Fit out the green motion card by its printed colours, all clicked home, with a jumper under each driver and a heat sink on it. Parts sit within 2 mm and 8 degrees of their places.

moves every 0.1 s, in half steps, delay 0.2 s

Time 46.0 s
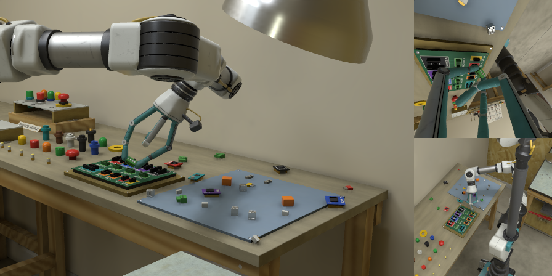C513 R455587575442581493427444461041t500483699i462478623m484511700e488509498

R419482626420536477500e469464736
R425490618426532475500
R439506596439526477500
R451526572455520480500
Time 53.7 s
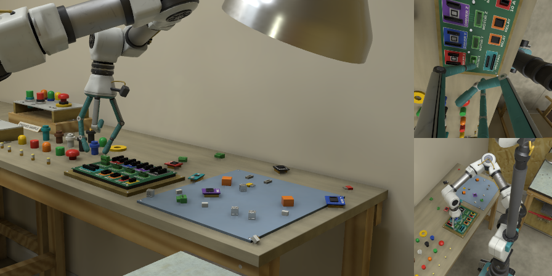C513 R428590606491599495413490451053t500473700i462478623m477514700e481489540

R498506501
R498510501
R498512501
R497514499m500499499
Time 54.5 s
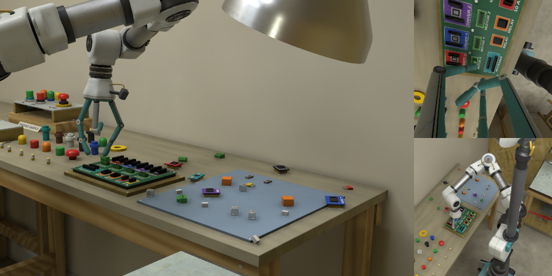C513 R429592606492600496413491451050t500476698i462478623m477513699e482489541

Rt500488504
Rt500487504
Rt500486504
Rt500486504
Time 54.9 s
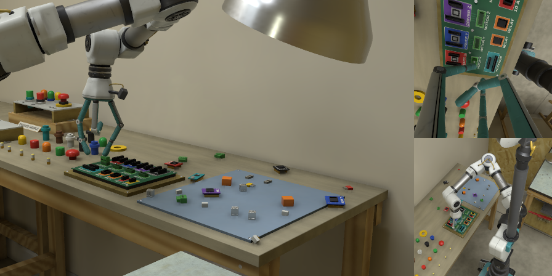C513 R428592606493600496413492451051t500474699i462478623m477513699e481489541

Rt500485504
Rt500491502
R498516501
R498512501
R497504499t500490502
R497498499
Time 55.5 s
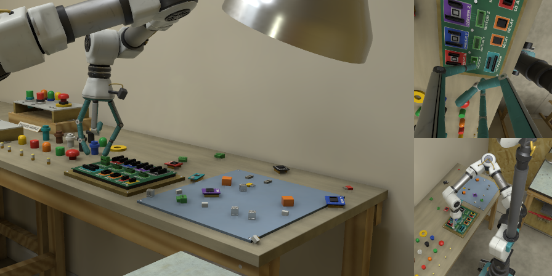C513 R428592606493600496413492451052t500474699i462478623m477513699e481489541

R498486501
R500474500t500492502
R501472496501504502500t500501500
R506478487503512501500t500507499
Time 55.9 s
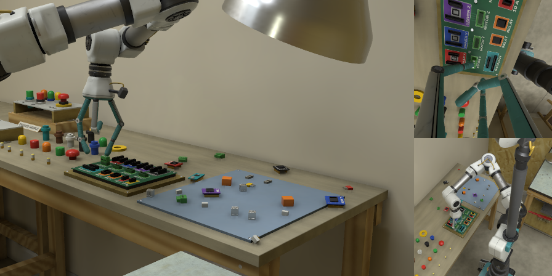C513 R428590606492600495413490451058t500465701i462478623m477513699e481489540

R520488472506528500500t500507498e515496435
R539494454513548500500e519498398
R557498433518570502500e524508347
R570498416523586505500t500501500e519524307
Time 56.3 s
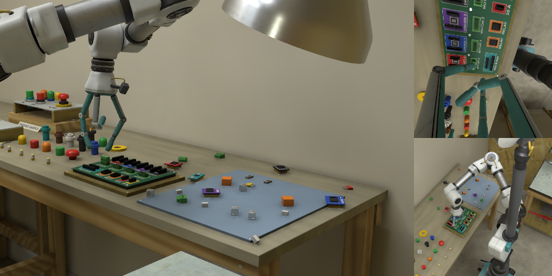C513 R432588602491600500407492465053t500472699i462478623m477513699e483488530

R576500409525594510500
R577500407525596517500
R578500409524596521500
R578500409524596525500
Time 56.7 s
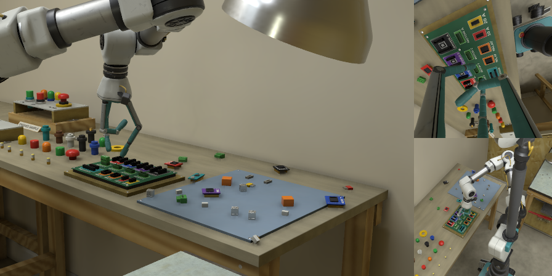C513 R446588588491597521402487517052t500473699i462478623m477513699e485495494

R575502412523594530500
R574502415525590534500e383648312
R576502414524588538500e362636339
R580502408524586543500e349616360
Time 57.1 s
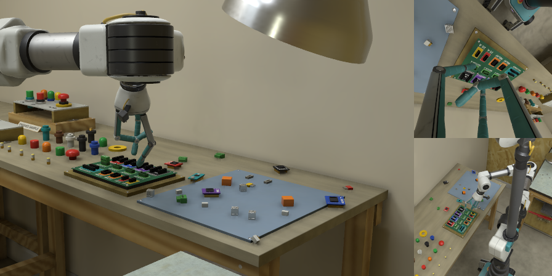C513 R460587574492591541432465564052t500473699i462478623m477513699e470520456

R580502408526584548500e348600388
R580502408525582553500e360582416
R580504408526580556500e373574441
R581502410526578561500e392560458
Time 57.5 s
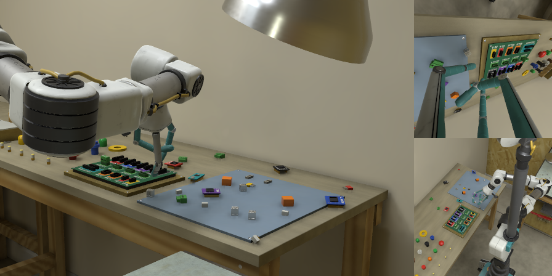C513 R474588558493580559485441579052t500473699i462478623m477513699e444539435

R579504411527574565500e412550474
R579504413528570568500e433538484
R576506416528562568500e452532491
R571508420528556567500e470526498
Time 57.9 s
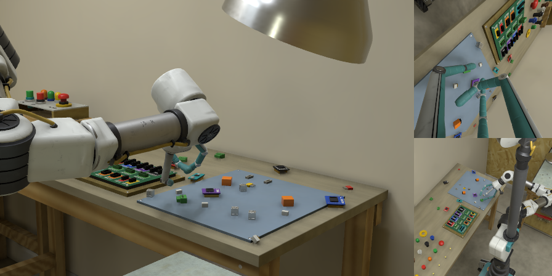C513 R489587543495566575545435561052t500473699i462478623m477513699e427548429

R558522435522544556500e482524502
R544538450516534545500e492526507
R527550469510520528500e499524509
R514552485505512515500
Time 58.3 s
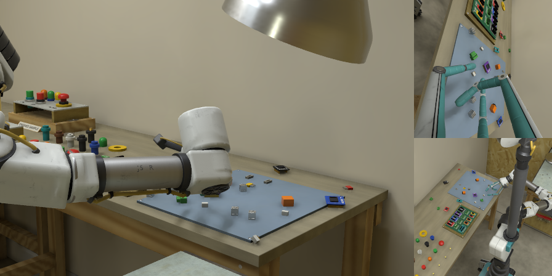C513 R500590531496553585581451534052t500473699i462478623m477513699e423552429

R504540494
R499526498501502502500
hold
hold
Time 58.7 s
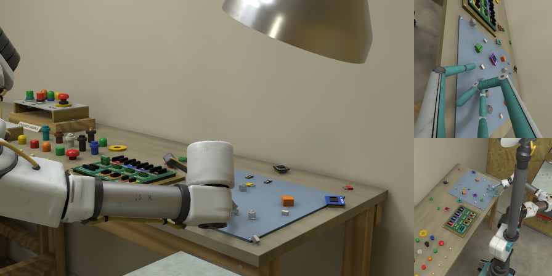C513 R503598529497550587586456528052t500473699i462478623m477513699e422555429

hold
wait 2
Rt500507500m506497500
hold
Rt500507500m506497500
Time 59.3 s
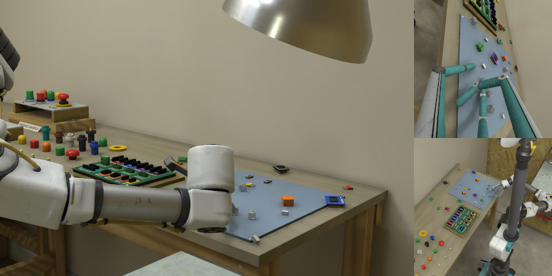C513 R503599529497550587586457528050t500475699i462478623m478512699e422555430

Rm504498500
hold
hold
hold
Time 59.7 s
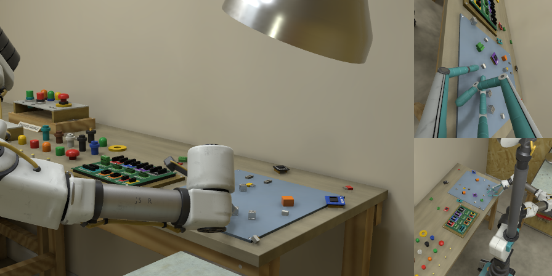C513 R503599529497550587586457528040t500482699i462478623m485509699e422555430

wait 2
R497496503493500498500
R497496510487498498500
R498494520480498498500
R497498529478498499500e542450498
R497498535483498500500e542448500
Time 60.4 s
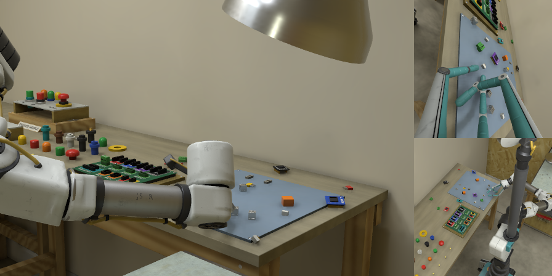C513 R503599530497554584585458531040t500482699i462478623m485509699e425551429

R496502536e539452501
R496502531e529466503
R495504523e520474502
R497500516e513482502
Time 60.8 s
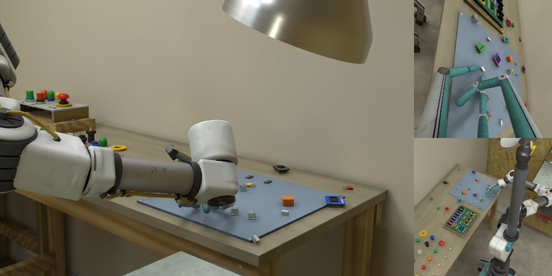C513 R502600535496562579585461535040t500482699i462478623m485509699e431542429

Re511482500
hold
hold
hold
